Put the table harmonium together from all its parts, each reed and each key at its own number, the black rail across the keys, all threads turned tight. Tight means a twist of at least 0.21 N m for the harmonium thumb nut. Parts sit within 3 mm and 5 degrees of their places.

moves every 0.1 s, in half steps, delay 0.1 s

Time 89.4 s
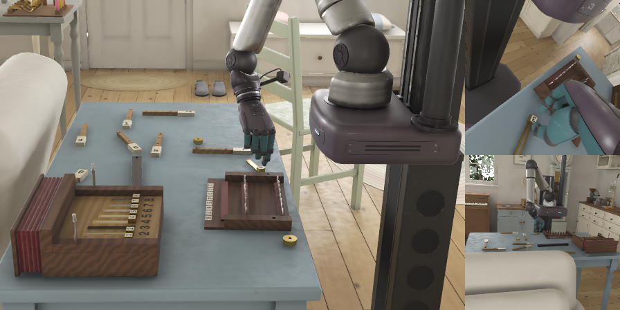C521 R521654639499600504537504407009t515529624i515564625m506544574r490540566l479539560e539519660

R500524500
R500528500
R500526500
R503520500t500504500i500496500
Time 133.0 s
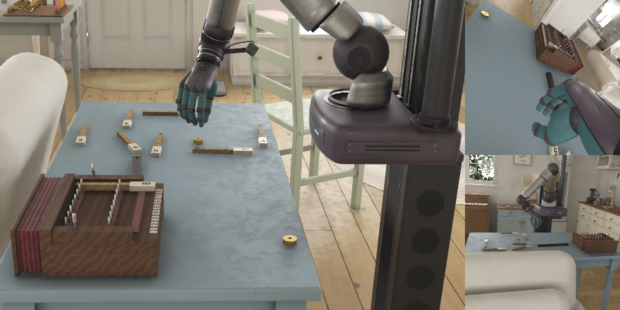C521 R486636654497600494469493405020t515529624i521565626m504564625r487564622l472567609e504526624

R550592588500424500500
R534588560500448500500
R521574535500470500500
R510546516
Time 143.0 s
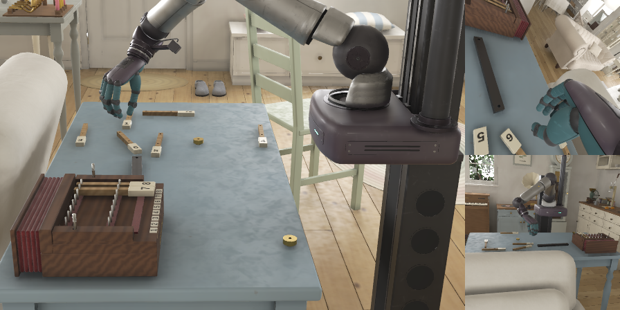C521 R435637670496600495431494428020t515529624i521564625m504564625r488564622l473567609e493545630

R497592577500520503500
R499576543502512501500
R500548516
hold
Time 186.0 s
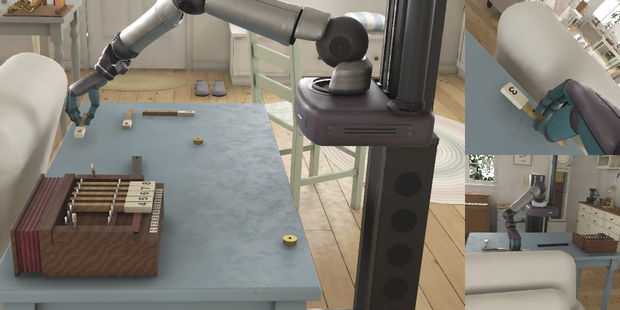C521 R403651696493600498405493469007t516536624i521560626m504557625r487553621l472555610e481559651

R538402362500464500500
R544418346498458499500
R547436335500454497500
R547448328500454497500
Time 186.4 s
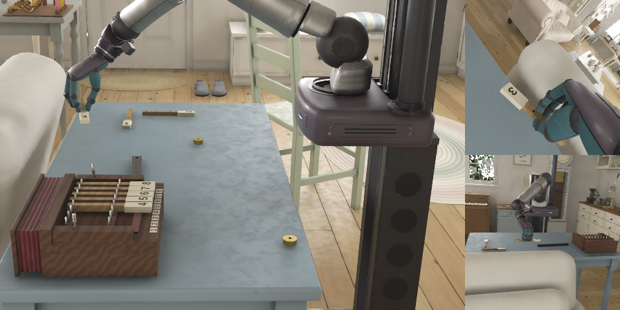C521 R408636676493600497412493453007t516536624i521559626m504557625r487553621l472555610e485544639

R548460324498452499500
R550466322498452499500
R550472322498452499500
R548476324500452500500
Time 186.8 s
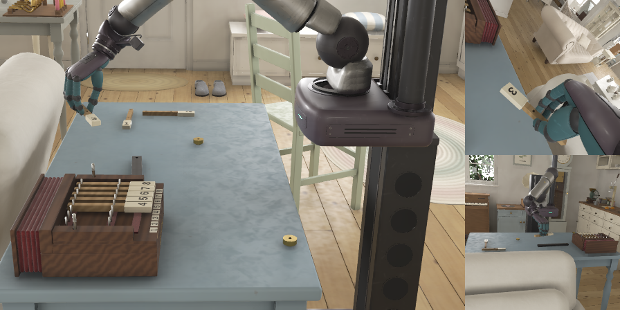C521 R415630649495600496426493433007t516536624i521559626m504557625r487553621l472555610e491533627

R548482324500452500500
R550484325500450500500
R550486322498450499500
R551488323498450499500
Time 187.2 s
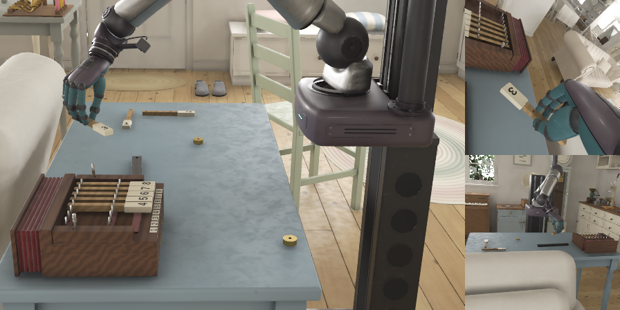C521 R422627623496600495446493416007t516536624i521559626m504557625r487553621l472555610e498527615

R550490322498452499500t499516495i499489496r500499500
R551494323500452500500
R548496324500452500500
R548496324500452500500t500516494i499490496r501497499
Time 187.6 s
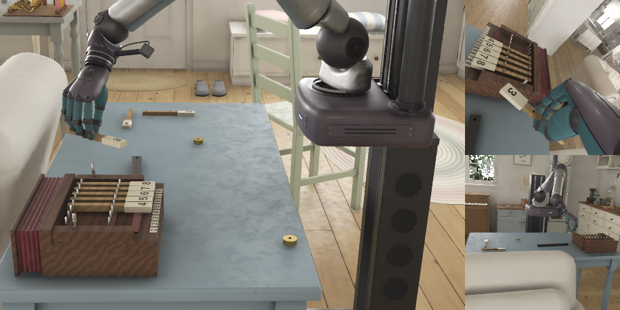C521 R429626595498600494469493405007t515536624i521559625m504557625r487554622l472555610e503524606

R548498324498452499500
R551500323498452499500
R551506323498452499500
R550512325500452500500
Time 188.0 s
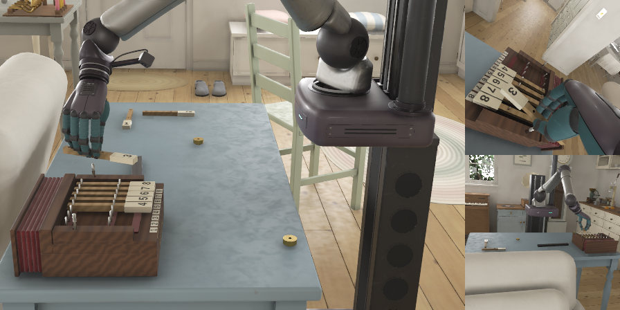C521 R435626572499600494490494401007t515536624i520559625m504557625r488553622l472555610e507526597

R547522335499454502500
R543532353499460502500
R532540392497470500500
R521542435
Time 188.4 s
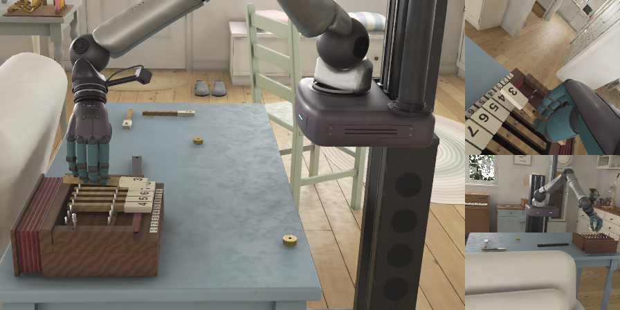C521 R443629543501600494517494402007t515536624i520559625m504557625r488553622l472555610e508532587

R510532472
R505518491
hold
hold
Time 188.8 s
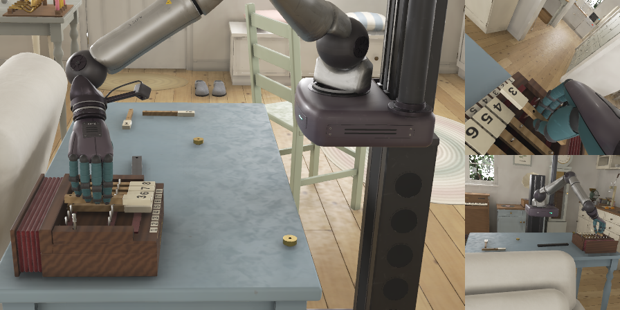C521 R445634537502600493522493403007t515536624i520559625m504557625r488553622l472555610e506537584

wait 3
R502498504
Rm500497499
hold
R502498504
hold
hold
R500498503504498498500
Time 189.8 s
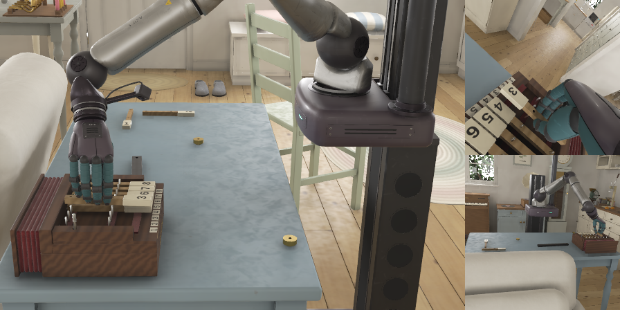C521 R445635538502600493522493403007t515536624i520559625m504557625r488553622l472555610e506537584

R500498503507496498500
R499500502
R500504503
R502506501
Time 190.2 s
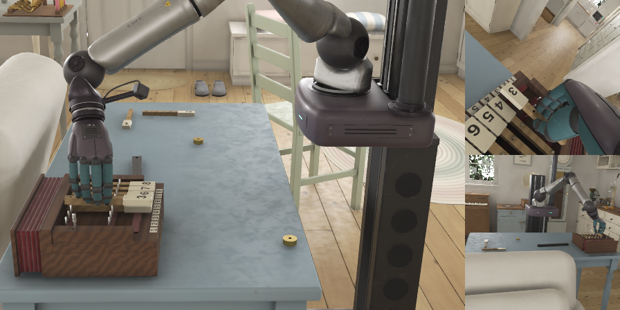C521 R444635538503600496524495403007t515536624i520559625m504557625r488553622l472555610e506538583

R503510502
R502512501
R502514501
R500514503
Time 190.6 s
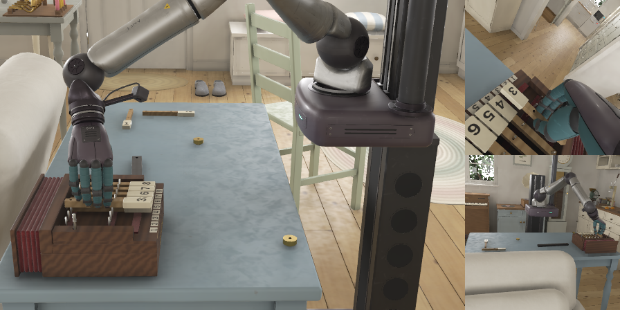C521 R445636538503600496524496403007t515536624i520559625m504557625r488553622l472555610e505539583

R500514503
R502510504
R503508502
hold
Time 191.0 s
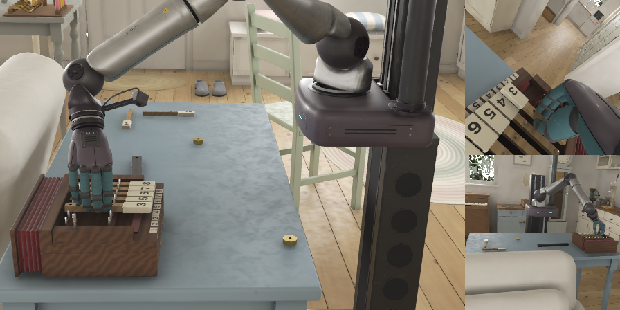C521 R444639538503600496524495403007t515536624i520559625m504557625r488553622l472555610e505540583

hold
hold
hold
Rt500508497i500495498m500499499r500499500
R500496503t500499500i500499500m500499500r500499500
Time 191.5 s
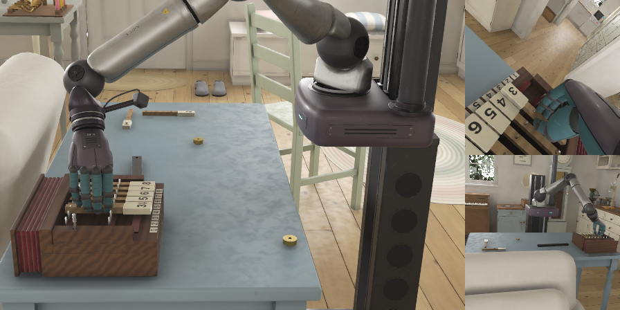C521 R445639538503600496524495403007t515536624i520559625m504557625r488553622l472555610e505540583

R500494503t500498500i500502500m500502500r500502500l500502500
R500490503t500496500i500504500m500504500r500505500l500505500
R502480504t500496500m500504500l500505500
R502464507500502500500t500499500i500500499m500501500r500501500l500501500
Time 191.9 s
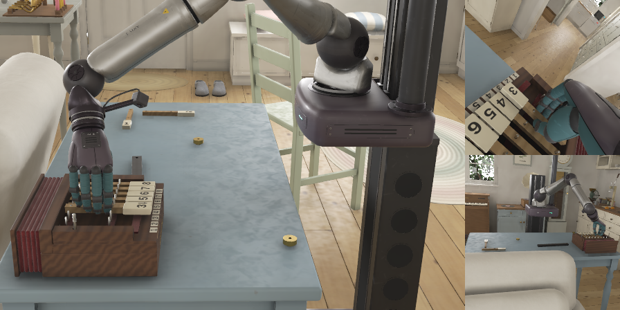C521 R444639538503600496524496403011t515535624i521562625m504559625r488556622l472557610e505540583

R500442526500506500500t500495501i500501500m500504500r500507499l500507500
R498424554500514500500l500507500
R494426597500522500500l501507500
R492436635500530500500t500499500
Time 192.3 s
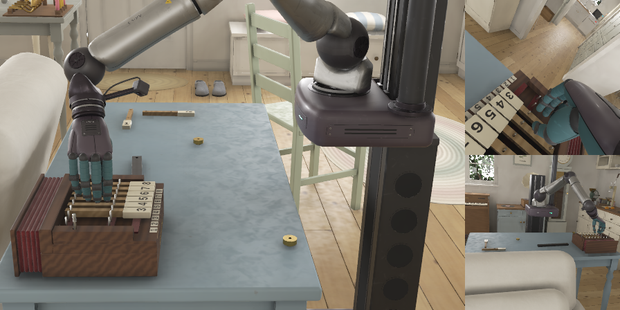C521 R444632540503600496521496402018t515530624i521564625m504563625r487563621l472564610e507536584

R490456661500536500500
R488470672500538500500
R488482675500540500500
R487488677500540500500
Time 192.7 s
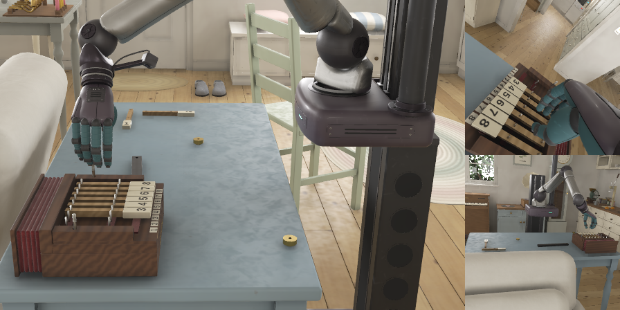C521 R443624558502600496507495400020t515529624i521564625m504565625r487565621l473567610e510525593

R489492678500540500500
R489496678499540502500
R489498678499540502500
R489500678499540502500
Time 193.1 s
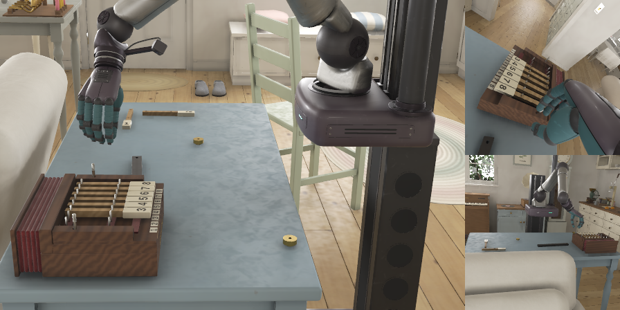C521 R440623588501600495484495401020t515529624i521564625m504565625r487565621l473567610e509520602

R488500679500542500500
R488502679500540500500
R488504679500542500500
R489504678502540501500
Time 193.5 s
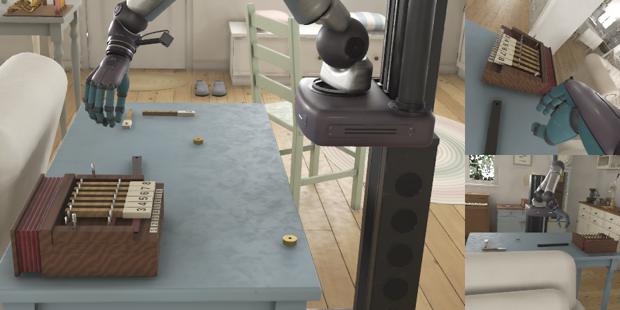C521 R438623615499600494463494407020t515529624i521564625m504565625r487565621l473567610e506519612

R489506678502540501500
R487506677502540501500
R487510677500540500500
R489512678500540500500
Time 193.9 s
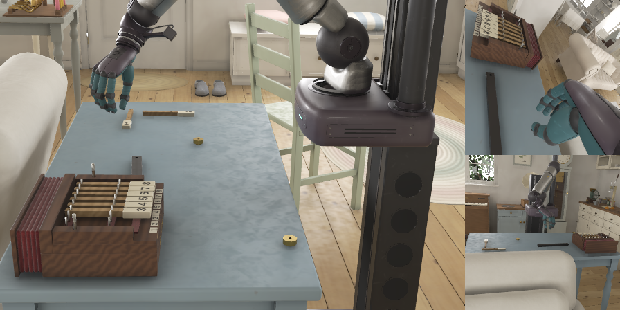C521 R436624642497600495444494417020t515529624i521564625m504565625r487565621l473567610e501522622

R488514675499540502500
R490516676500540503500
R490520676500542503500
R488522675502542501500
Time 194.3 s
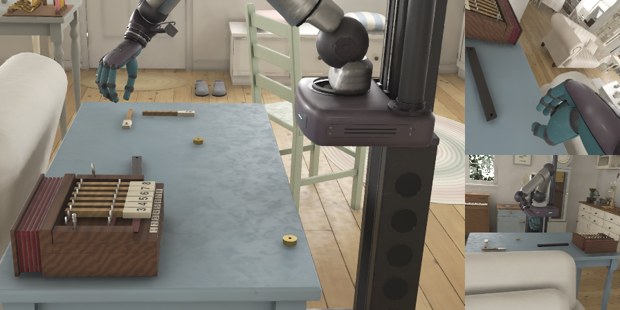C521 R433626668496600495428494431020t515529624i521564625m504565625r487565621l473567610e495527634

R490526673502540501500
R488530672502540501500
R489538671502540501500
R489546668500540503500
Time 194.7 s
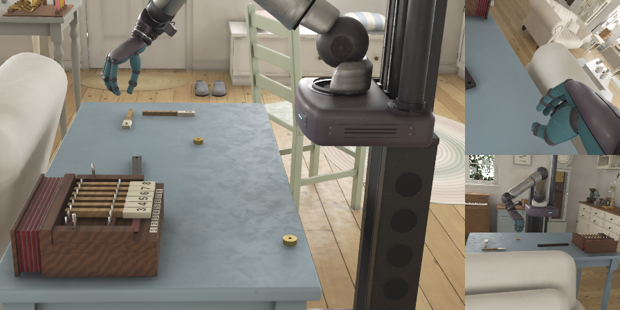C521 R432629692495600496416494445020t515529624i521564625m504565625r487565621l473567610e491535648

R490558663500538503500
R489570655500536503500
R491586633502530501500
R493596605502524501500
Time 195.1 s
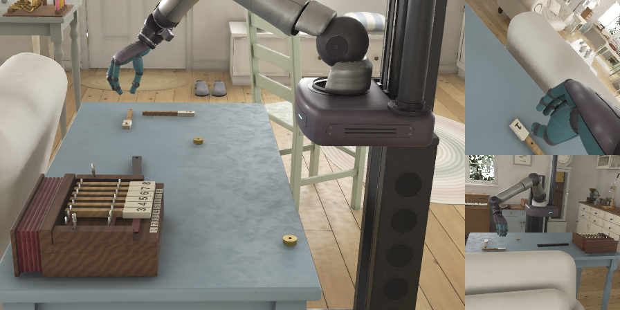C521 R430636717494600497407493464020t515529624i521564625m504565625r487565621l473567610e489548663

R495588567502516501500
R500572536
R499544514
R500522503502502501500
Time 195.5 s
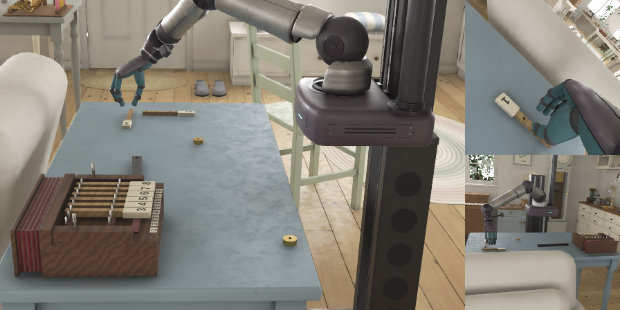C521 R428651734494600498403493476020t515529624i521564625m504565625r487565621l473567610e489561674

hold
hold
hold
hold
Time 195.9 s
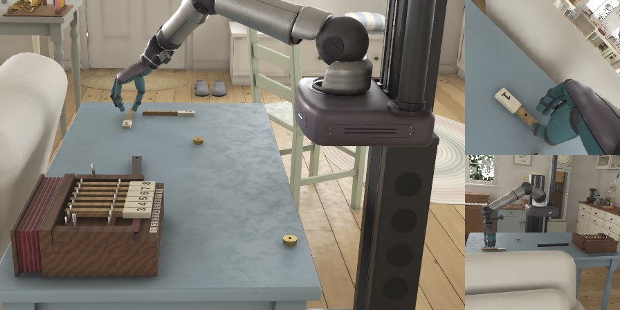C521 R428654735493600499403493477020t515529624i521564625m504565625r487565621l473567610e489563674

hold
hold
R504498495
hold
R502498494
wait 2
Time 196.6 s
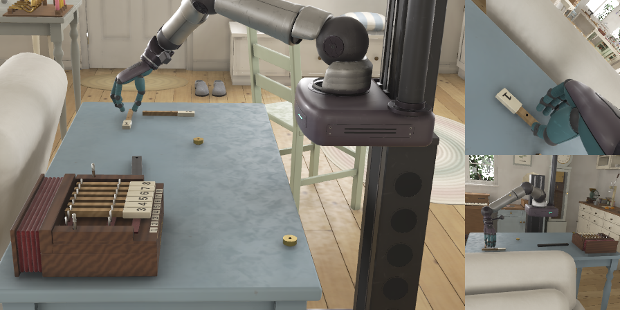C521 R428654734493600499403493477020t515529624i521564625m504565625r487565621l473567610e489563674

R501496498
hold
R503498500
R503506500
R504518498
R504526498
R504530498t500504500i500496500m500496500r500496500l500496500
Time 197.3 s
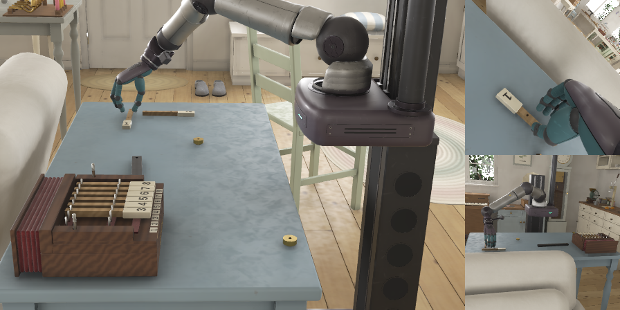C521 R428655734493600499403493477020t515529624i521564625m504565625r487565621l473567610e489563674

R504526498t500505499i500498499m500498499
R503520500t500503500i500497500m500497500r500497500
R501512498t500505499i500498500m500499500
R501506498t500501500m500497500r500497500l500496500
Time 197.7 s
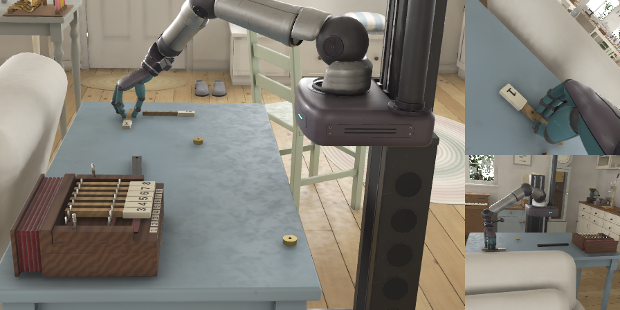C521 R429660734493600499403493477013t515533624i521562625m504562625r487561621l473563610e489566675

Rt500503500i500495500m500495500r500496500l500494500
Rt500498500i501500500m500495500r500496500l500494500
Rm500495500r500495500l500494499
Rt500502499i500498499m500500499r500495500l500497499
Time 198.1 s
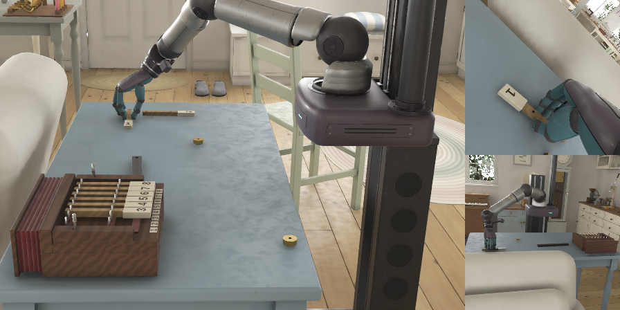C521 R428660734493600499403493477010t515534624i521560626m504558625r487558621l473558610e489567675

Rt501511497i499494498m500500499
Rt501517495i499490497m501498498
Rt501517494m501496498r500498499
Rt501516495i500490497r501497499
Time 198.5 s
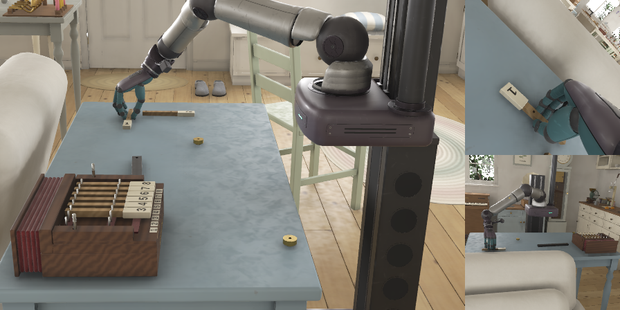C521 R428661734493600499403493477008t516535624i521559625m504557625r487554622l473554609e489567675

R501484498t501515495
R502466497
R504432483500498500500t500515495
R506402461500492500500
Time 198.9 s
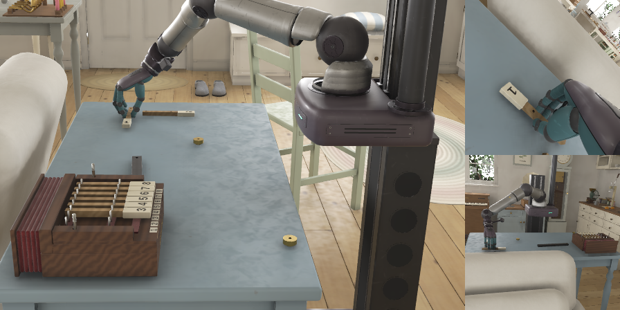C521 R428658734493600499403493477007t516536624i521559625m504557625r488553622l473554609e489566675

R507388424500484500500
R509392387500476500500
R512408356498470499500
R514424338498466499500
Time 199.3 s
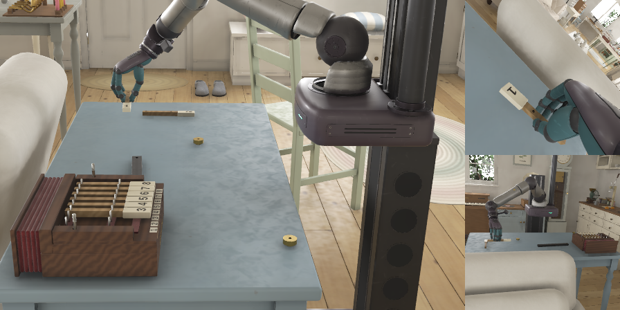C521 R429643723493600499405493469007t516536624i521559625m504557625r488553622l473554609e489553667

R517438327498462499500
R517450322498460499500
R518458317498460499500
R516466316498460499500
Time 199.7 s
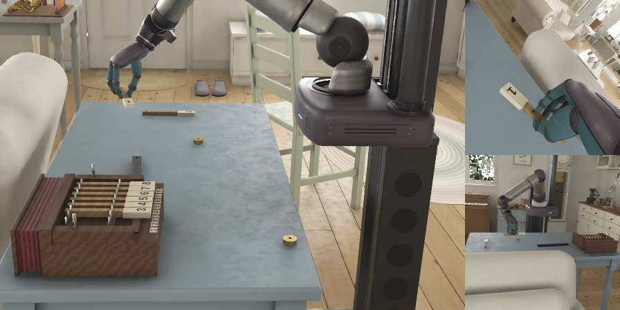C521 R431633698494600497413493452007t516536624i521559625m504557625r488553622l473554609e490539651

R518470317500460500500
R518474317500460500500
R518478317500460500500
R518482317498460499500
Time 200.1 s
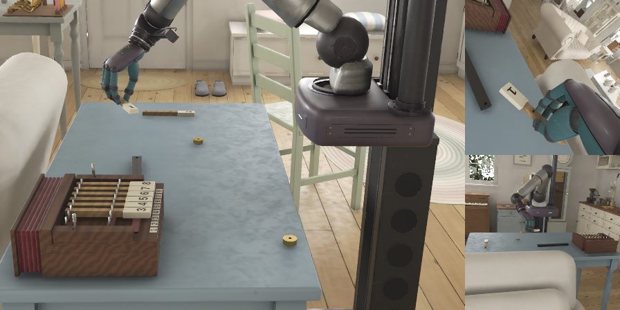C521 R433629673494600496423493437007t516536624i521559625m504557625r488553622l473554609e494529636

R518484317498460499500
R518486317498460499500
R516488316500460500500
R518490317500460500500
